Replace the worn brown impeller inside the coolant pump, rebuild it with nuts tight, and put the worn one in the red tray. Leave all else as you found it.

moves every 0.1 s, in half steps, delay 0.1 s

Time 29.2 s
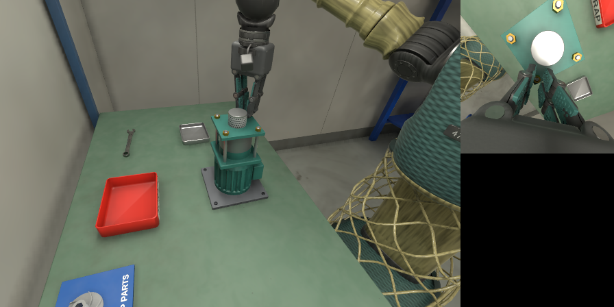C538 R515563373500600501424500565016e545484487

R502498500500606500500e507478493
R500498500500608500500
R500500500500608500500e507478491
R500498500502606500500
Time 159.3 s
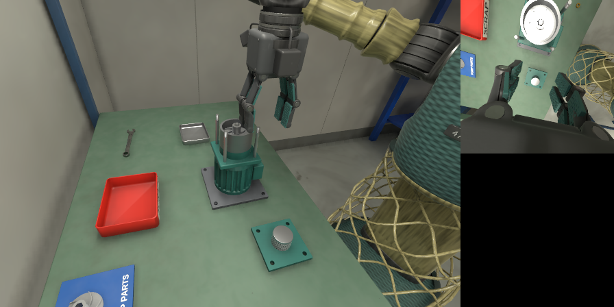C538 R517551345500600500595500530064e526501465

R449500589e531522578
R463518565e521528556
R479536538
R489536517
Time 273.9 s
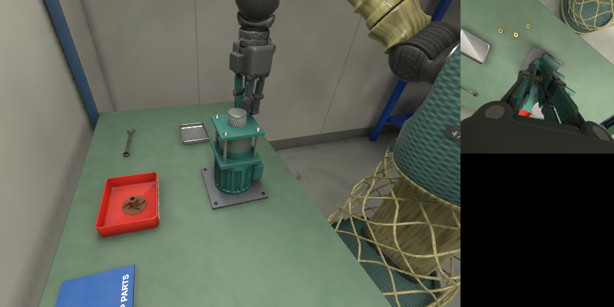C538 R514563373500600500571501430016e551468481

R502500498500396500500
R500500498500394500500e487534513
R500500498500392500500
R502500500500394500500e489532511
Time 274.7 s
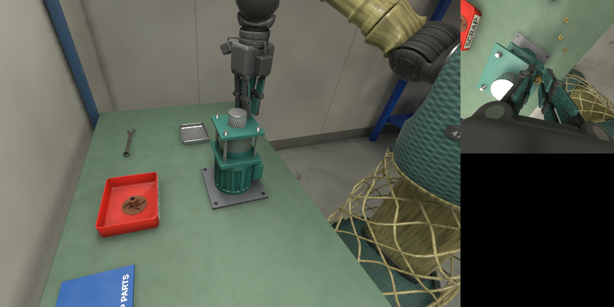C538 R514563373500600500569500572016e546481486

R502500500500394500500
R502500500500394500500
R500498498500420500500e494518504
R500498498500464500500
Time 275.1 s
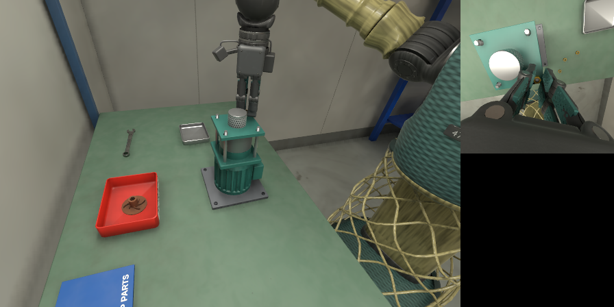C538 R515563373500600500499500600016e545485487

hold
R502500500500500500500
R502500500500500500484
hold
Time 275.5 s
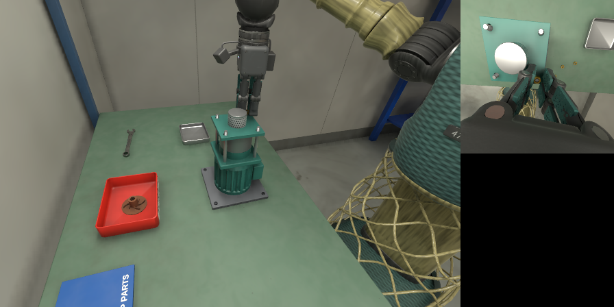C538 R515563373500600501491499600016e545486487

hold
hold
hold
R500498498500528500500
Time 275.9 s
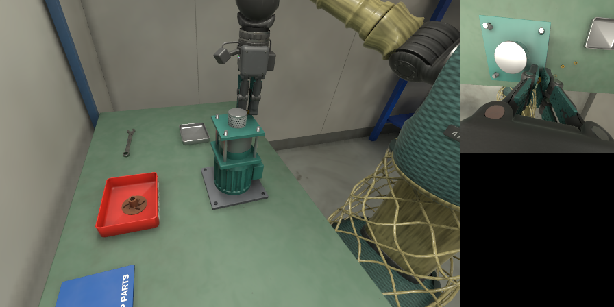C538 R515563373500600500491500600008e545486488

R500500498500570500500
R500500498500598500500e506480496
R500500498500606500500
R500500500500606500500e507478493
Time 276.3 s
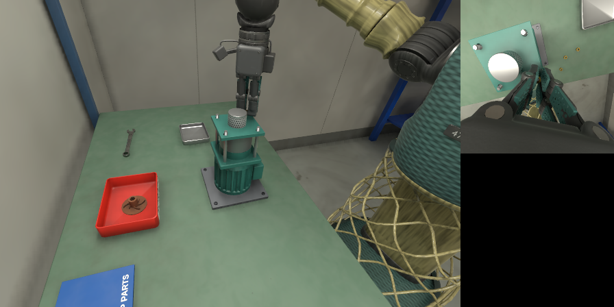C538 R515563373500600500544500590008e546482487

R500500500502606500500
R502500500502606500500e509476491
R502500498500606500500
R502500498500606500500e509472489
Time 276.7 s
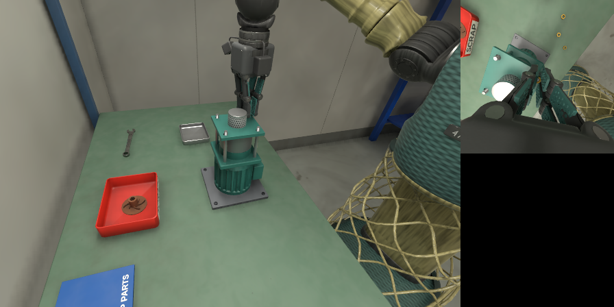C538 R515563373500600500595500532008e548476485

R500500498502606500500
R500500498502606500500e511468485
R500500498500606500500
R500500500500606500500e515464485
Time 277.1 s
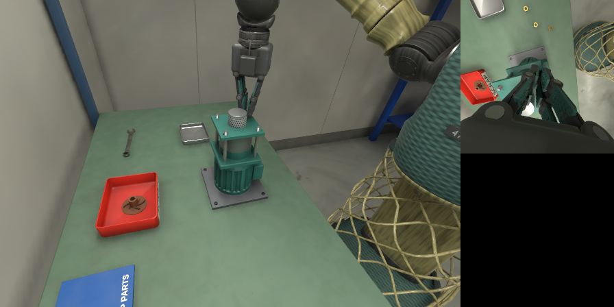C538 R515563373500600500590500456008e551470482

R500500500502608500500e514460481
R502500498502610500500
R502500498500612500500e520454476
R502500498500610500500e520456472
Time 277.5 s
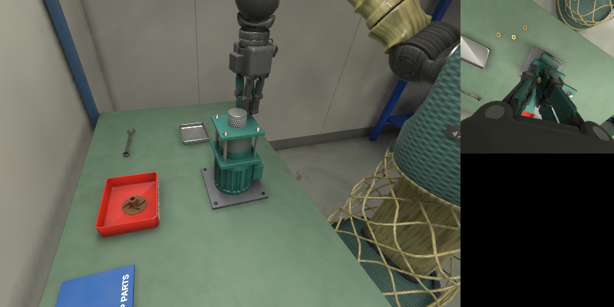C538 R515563373500600500529500404008e555460477

R502500500502610500500e521452468
R502500500502612500500
R502500498500612500500e527444458
R502500498502612500500e528444451
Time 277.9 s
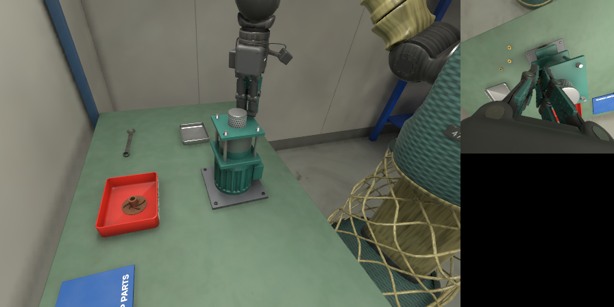C538 R515563373500600500449500414008e560449469

R502500498502614500500e531440443
R502500500502618500500
R502500500500618500500e540434426
R502500500502616500500e540440422
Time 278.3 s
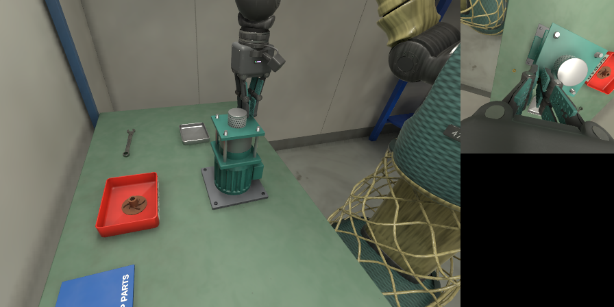C538 R515563373500600500402500483008e568436456

R502500500502606500500e538446423
R502500498502564500500
hold
R500500500500502500500
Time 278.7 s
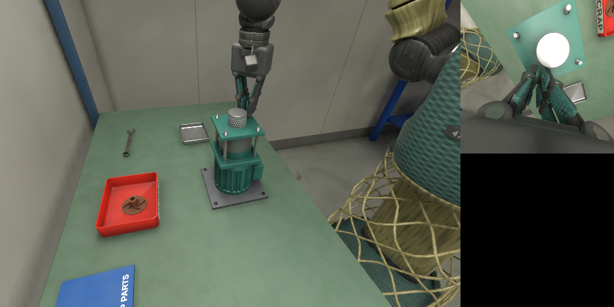C538 R515563373500600501410500543008e573428445

hold
R502500500500500500510
R502500500500498500508
hold
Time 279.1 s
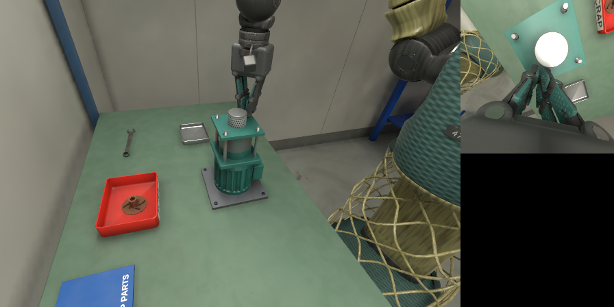C538 R515563373500600500410500543013e573428445

hold
R500500498500490500500
R500500498500448500500e479526540
R500500500500404500500e464550573
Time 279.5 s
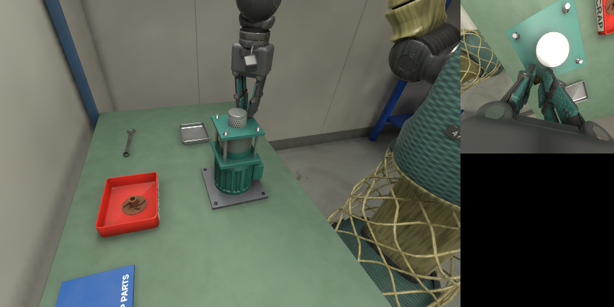C538 R515563373500600501406500535016e571431449

R500500502500386500500e459562582
R500500500500384500500e458566576
R500500498500384500500
R500498498500384500500e465564561
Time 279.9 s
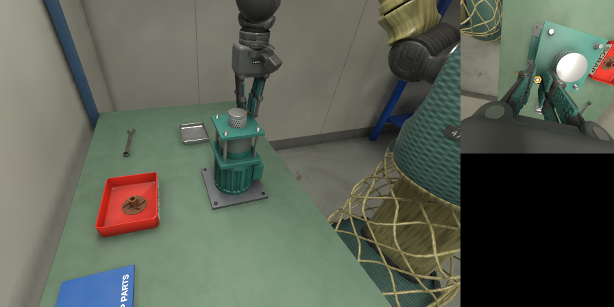C538 R515563373500600501411500454016e563444464

R502500500500386500500
R500500500500388500500e470560547
R500500498500388500500
R500500498500390500500e475554534
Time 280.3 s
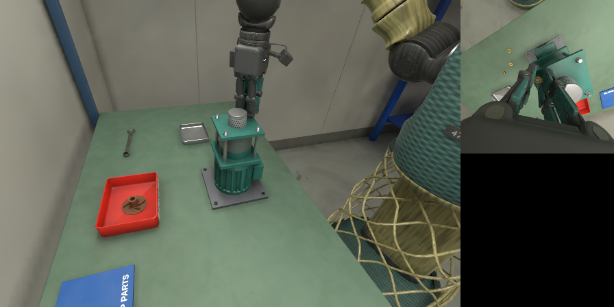C538 R515563373499600501476500403016e556456475

R502500500500392500500
R502500500500392498500e480546526
R500500498500392500500
R500500498500394500500e484542519
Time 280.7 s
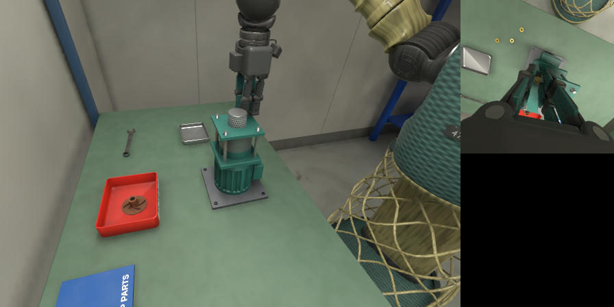C538 R515563373500600500554500416016e552466480

R502500498500394500500
R502500500500394500500e485538517
R500500500500394500500
R500500500500394500500e487534511
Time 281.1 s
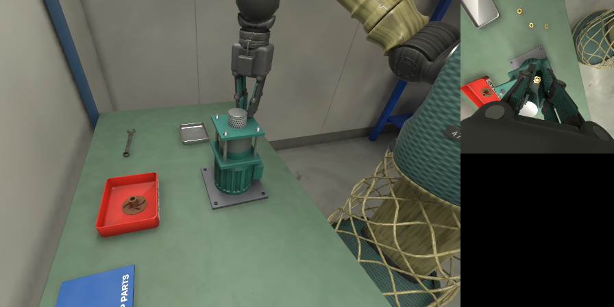C538 R515563373500600500598500480016e549474484

R502500500500394500500
R502500498500394500500
R502500498500394500500e491526509
R500498498500394500500
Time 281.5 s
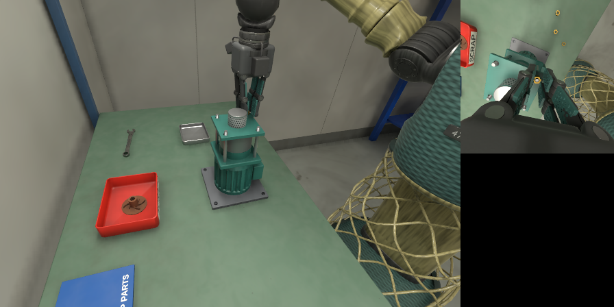C538 R515563373500600501583500555016e547480486

R500500500500394500500e491528509
R500500500500394500500
R502500498500394500500
R502498498500416500500e495518506
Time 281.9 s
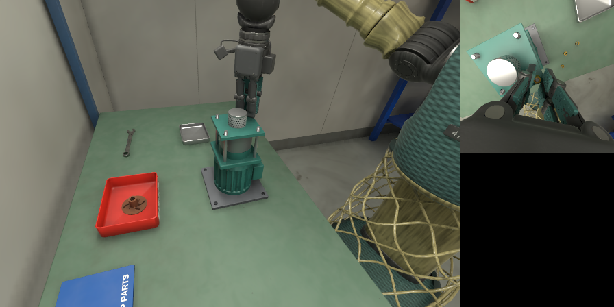C538 R515563373500600501519499598016e545484487

R502500500500460500500
hold
hold
hold
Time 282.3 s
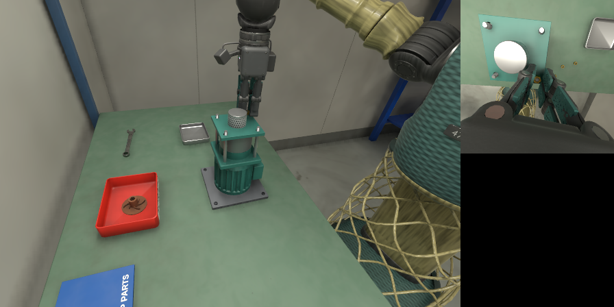C538 R515563373500600500491499600016e545486488

R500498498500500500484
hold
hold
hold
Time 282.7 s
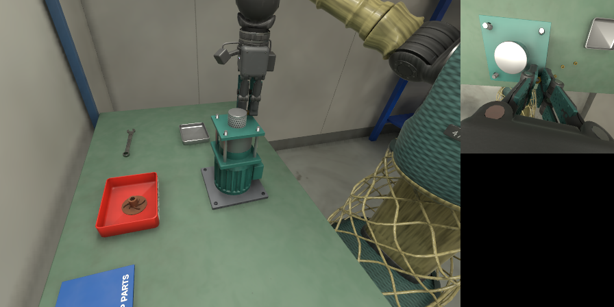C538 R515563373500600500491499600008e545486488

R502500500500524500500
R502500500500566500500
R500500498500596500500e506482496
R500500498500604500500
